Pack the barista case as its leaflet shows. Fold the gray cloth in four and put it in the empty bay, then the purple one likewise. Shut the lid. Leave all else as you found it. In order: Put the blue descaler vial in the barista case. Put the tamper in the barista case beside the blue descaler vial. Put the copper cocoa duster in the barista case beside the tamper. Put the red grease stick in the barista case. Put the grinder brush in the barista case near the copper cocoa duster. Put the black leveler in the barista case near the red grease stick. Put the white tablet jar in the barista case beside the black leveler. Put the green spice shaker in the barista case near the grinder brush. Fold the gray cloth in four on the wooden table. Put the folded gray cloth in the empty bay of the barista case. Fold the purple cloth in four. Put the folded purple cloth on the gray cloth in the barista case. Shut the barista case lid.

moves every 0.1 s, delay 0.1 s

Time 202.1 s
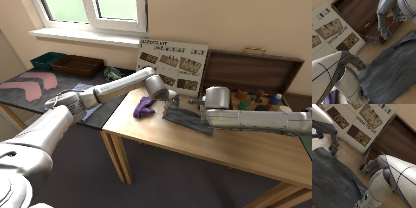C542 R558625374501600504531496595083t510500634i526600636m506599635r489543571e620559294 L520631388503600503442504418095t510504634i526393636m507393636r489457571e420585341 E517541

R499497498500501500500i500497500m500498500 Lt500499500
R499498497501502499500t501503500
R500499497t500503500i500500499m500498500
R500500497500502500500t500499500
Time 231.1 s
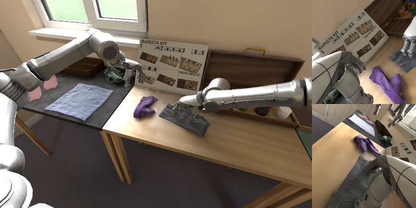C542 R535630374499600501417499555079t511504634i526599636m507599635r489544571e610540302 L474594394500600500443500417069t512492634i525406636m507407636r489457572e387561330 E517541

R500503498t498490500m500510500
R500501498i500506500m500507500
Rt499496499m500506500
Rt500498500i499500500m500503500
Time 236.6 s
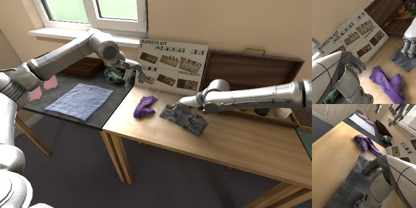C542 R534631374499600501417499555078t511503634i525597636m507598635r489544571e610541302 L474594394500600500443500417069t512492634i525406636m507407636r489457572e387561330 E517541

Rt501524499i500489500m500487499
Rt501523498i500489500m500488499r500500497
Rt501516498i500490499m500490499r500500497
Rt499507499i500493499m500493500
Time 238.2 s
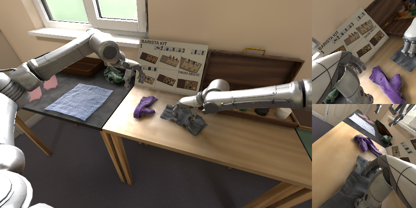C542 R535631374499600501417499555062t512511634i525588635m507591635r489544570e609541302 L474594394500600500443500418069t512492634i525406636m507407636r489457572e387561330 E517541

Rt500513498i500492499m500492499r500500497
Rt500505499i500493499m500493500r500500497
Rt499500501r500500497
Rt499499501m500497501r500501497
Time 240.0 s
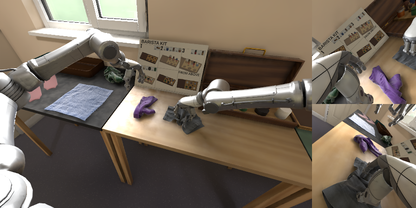C542 R535631374499600501417499555040t514523634i525579635m507580635r489544571e610541302 L474594394500600500443500418069t512492634i525406636m507407636r489457572e387561330 E517541

Ri500501500m500502500
Rt499496500m500502500
Rt499495500i500501500m500504500
hold
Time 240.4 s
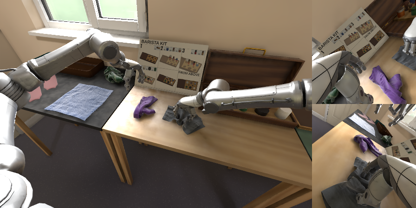C542 R535631374499600501417499555046t513520634i525582635m507583635r489544571e610541302 L474594394500600500443500417069t512492634i525406636m507407636r489457572e387561330 E517541

Rt499493500i500503500m500505500
Rt499495500m500503500
Rt499494500i500504500m500505500
hold
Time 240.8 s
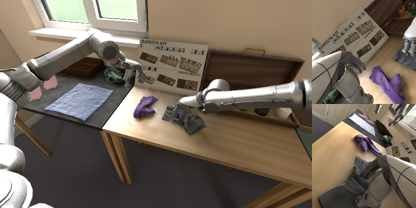C542 R535631374499600501417499555056t513514634i525585635m507587635r489544571e610541302 L474594394500600500443500418069t512492634i525406636m507407636r489457572e387561330 E517541

Rt499494500i500504500m500506501
Rt499496500m500504501
Rt499494500i500505500m500506500
Ri500503500
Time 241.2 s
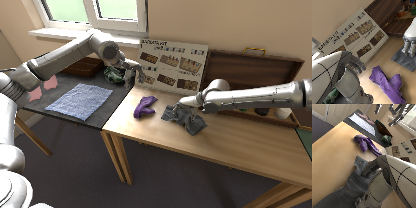C542 R535631374499600501417499555066t512508634i525589635m507592635r489544571e610541302 L474594394500600500443500418069t512492634i525406636m507407636r489457572e387561330 E517541

Rt499495500i500504500m499506500
Ri500504500m499505500
Rt499496499i500504500m500505500
Rt499496499i500504500m500505500
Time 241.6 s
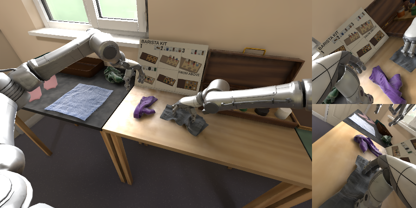C542 R535631374499600501417499555077t511504634i525594635m506598635r489544571e610541302 L474594394500600500443500417069t512492634i525406636m507407636r489457572e387561330 E517541

Rt499496499i500503500m500504500
R500500498t500498500i500503500m500504500
Ri500503500m500504500
R500500499t500501501i500503500
Rt500499501i500504500m500504501
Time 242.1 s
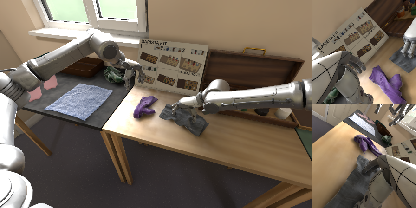C542 R535631374499600501417499555085t510500633i525599635m506603635r489544571e610541302 L474594394500600500443500418069t512492634i525406636m507407636r489457572e387561330 E517541

Rt500500501i500502500m501502501
R500501498t499497500i500504500m501504500
Rt499496500
Rt499494499i500504500m500505500
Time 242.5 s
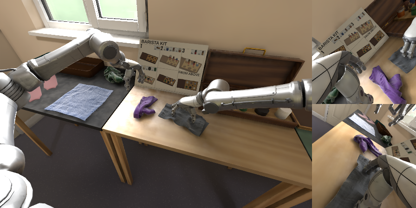C542 R534631374499600501417499556089t510499634i525603635m507606635r489544571e609541302 L474594394500600500443500417069t512492634i525406636m507407636r489457572e387561330 E517541

Rt499495499
Rt499493499i500504500m500506500
Rt499494499
Ri500501500
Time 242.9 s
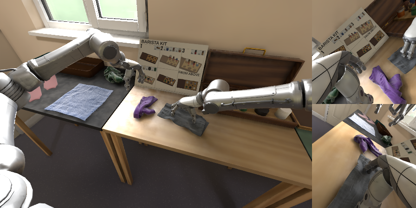C542 R534631374499600501417499555100t509492633i526608635m507610635r489544571e609541302 L474594394500600500443500417069t512492634i525406636m507407636r489457572e387561330 E517541

hold
Rt500501500
Rt500509503i500497501m500497501r500500499
Rt500516504i500493502m500493501r500500497
Rt500517503i500493502m500491501
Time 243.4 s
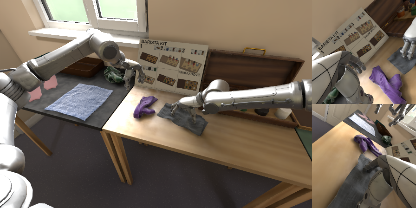C542 R534631374499600501417499555100t509493634i526608636m507612635r489544570e610541302 L474594394500600500443500418069t512492634i525406636m507407636r489457572e387561330 E517541

Rt500511502r500500497
Rt499507501i500498500m500497500r500500497
Rt499501500i500500499m499500500r500500497
Rt499500499i500501499m500501500r500500497
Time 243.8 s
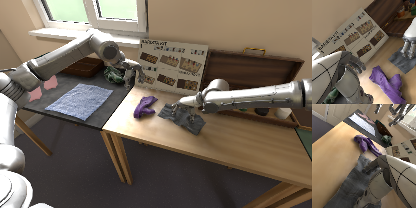C542 R534631374499600501417499555085t510502636i526602637m507605636r489544566e609541303 L474594394500600500443500417069t512492634i525406636m507407636r489457572e387561330 E517541

Rt499498499i500503499m500502500r500500499
Rt499494499i500506500m500505500r500500503
Rt498490498i500508499m500507500r500499506
Rt499490498i500506499m500506500r500500506
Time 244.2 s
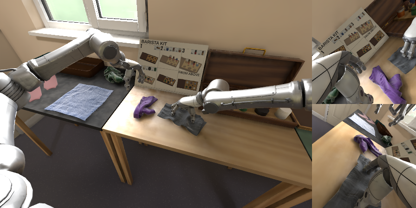C542 R534631374499600501417499555094t510497635i526608636m507608636r489544567e609541303 L474594394500600500443500417069t512492634i525406636m507407636r489457572e387561330 E517541

Rt499493498m500505499
R501501498t499495499
Rm500503500
hold
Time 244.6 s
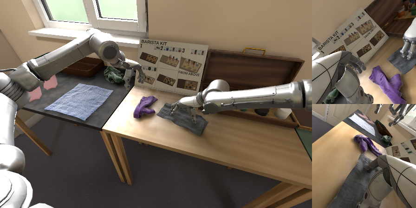C542 R534632374499600501417499555104t509489633i526612635m507613635r489544571e609541302 L474594394500600500443500418069t512492634i525406636m507407636r489457572e387561330 E517541

hold
Rt500501501
Rt500502501
hold
Rm500499500
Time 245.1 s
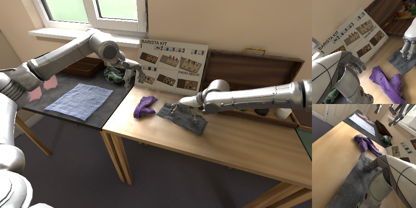C542 R535632374499600501417499555104t509489633i526612635m507614635r489544571e610541302 L474594394500600500443500418069t512492634i525406636m507407636r489457572e387561330 E517541

hold
R500498498
R500496498t500501500
R500493499
R500490499m500499500
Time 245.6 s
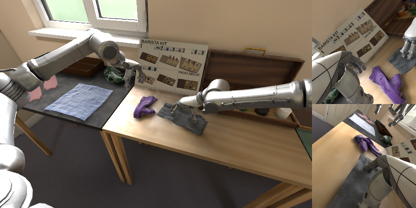C542 R534631374499600501417499555104t509490633i526612635m507613635r489544571e610541302 L474594394500600500443500417069t512492634i525406636m507407636r489457572e387561330 E517541

R500491498
hold
hold
Rt500501500i500499500m500499500
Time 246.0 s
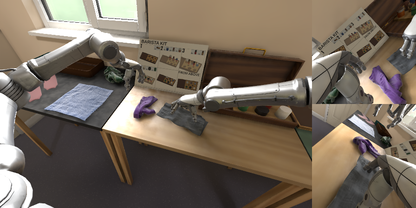C542 R534628374499600501417499555104t509490633i526612635m507613635r489544571e610539302 L474594394500600500443500418069t512492634i525406636m507407636r489457572e387561330 E517541

hold
Rt500501501i500499500m500498500
hold
R500498499t500502501i500498500
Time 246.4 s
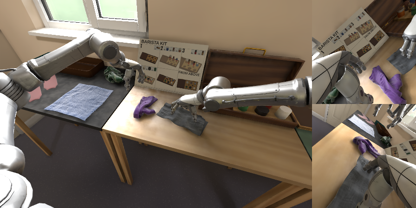C542 R534628374499600501417499555104t509491633i526611635m507611635r489544571e610539302 L474594394500600500443500417069t512492634i525406636m507407636r489457572e387561330 E517541

Rt500504501i500498501m500499501
Rt500509502i500496501m500496501r500500499
R500499499t500501500i500497500m500498500r500499500
R499498499t500502499i500497499m500496499
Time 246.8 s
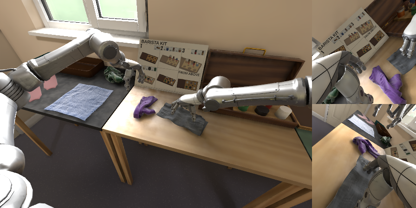C542 R534628374499600501417499555094t510497635i526607636m507608636r489544571e610539302 L474594394500600500443500417069t512492634i525406636m507407636r489457572e387561330 E517541

Ri500498499m500496499r500500501
R499498499t500503500i500496500m500495500
R499498499t501504500i500494500m500494500
R499497499t501505500i500494500m500494500
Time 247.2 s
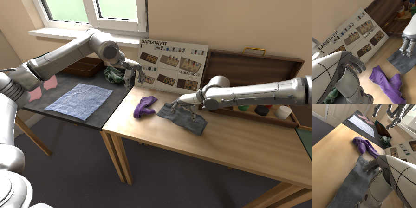C542 R534628374499600501417499555088t510498634i525602635m507603635r489543572e610539302 L474594394500600500443500417069t512492634i525406636m507407636r489457572e387561330 E517541

R499498499t501507500i500495500m500495500
R499498499t501504500i500495500m500494500
R499498499t501505500i500495500m500495500
Rt501504500i500495500m500495500
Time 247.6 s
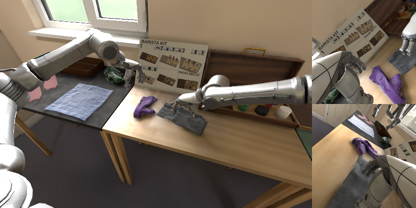C542 R533627375499600501417499555074t511505634i525595635m507595635r489543572e609539302 L474594394500600500443500417069t512492634i525406636m507407636r489457572e387561330 E517541

R500498499t501507500i500495500m500495500
R500498499t501504500i500495500m500495500
R499498499t501504500i500495500m500495500
Rt501504500i500495500m500495500
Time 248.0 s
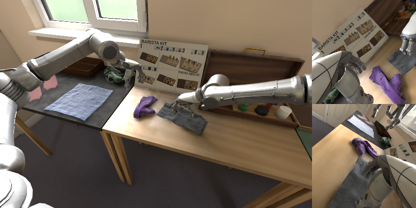C542 R533626375499600501417499555061t512512634i525589635m507589635r489543572e609539302 L474594394500600500443500417069t512492634i525406636m507407636r489457572e387561330 E517541

Rt501504500i500496500m500495500
Rt501504500
Ri500498500m500499500r500500499
Rt500499500i501500500
Rt500502500i500498500m500499500
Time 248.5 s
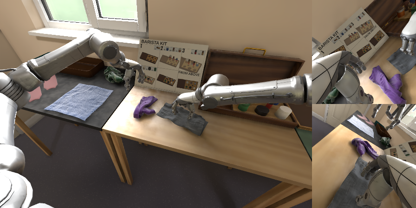C542 R533626375499600501417499555051t513517634i526584635m507584635r489543571e609538303 L474594394500600500443500417069t512492634i525406636m507407636r489457572e387561330 E517541

R500498499t500505500i500498500m500498500
Rt500501500i500499500m500500501
Rt500501500m501500500
Ri500499500m500499500
Rt500503500i500498500m500498500
Rt500501500i499500500m500499500
Ri500501500
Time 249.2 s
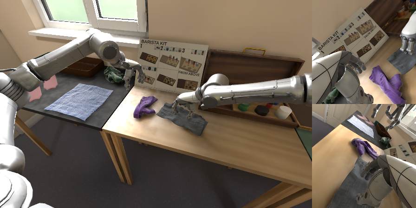C542 R533626375499600501417499555045t514520634i526581635m507582635r489543571e609538303 L474594394500600500443500417069t512492634i525406636m507407636r489457572e387561330 E517541

Ri500501500
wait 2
R500501499
R500503500
R501504501
R501504502
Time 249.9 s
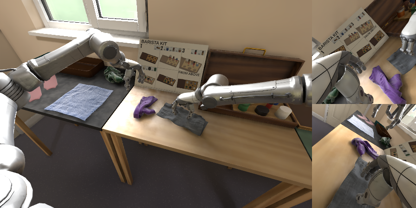C542 R533627375499600501417499555046t514520634i525582635m507582635r489543571e608539303 L474594394500600500443500417069t512492634i525406636m507407636r489457572e387561330 E517541

R501504502
R501505502
R500505501
R500505500
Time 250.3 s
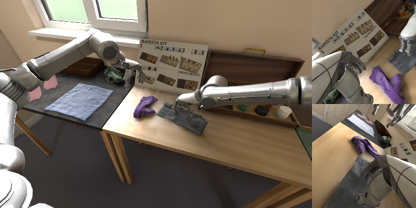C542 R533629377499600500417499555046t514520634i525582635m507582635r489543571e608541303 L474594394500600500443500417069t512492634i525406636m507407636r489457572e387561330 E517541

R500504499
R501504498
hold
hold
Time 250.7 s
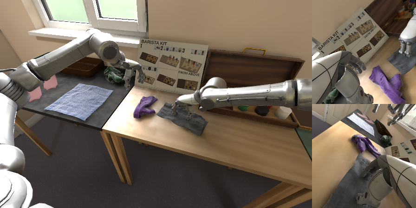C542 R533631377499600501417499555046t514520634i525582635m507582635r489543571e607543304 L474594394500600500443500417069t512492634i525406636m507407636r489457572e387561330 E517541

Rt500501500i500498500m500498500
Rt500505500
Rt501514498i500493499m499493498r500500498
Rt502523495i499489498m499490497r500500497
Rt502520495i499489498m500490497r500500497
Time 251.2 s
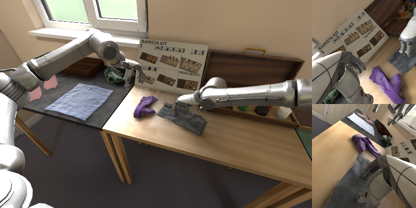C542 R533631377499600501417499555038t514525634i525579635m507578635r489543570e607543304 L474594394500600500443500417069t512492634i525406636m507407636r489457572e387561330 E517541

Rt500509498i499494499m500494499r500500497
Rt498500501i500498500m500498501r500500497
Rt498495502i500501501m500501502r500500499
Rt497489503i501505502m500505502r500500503
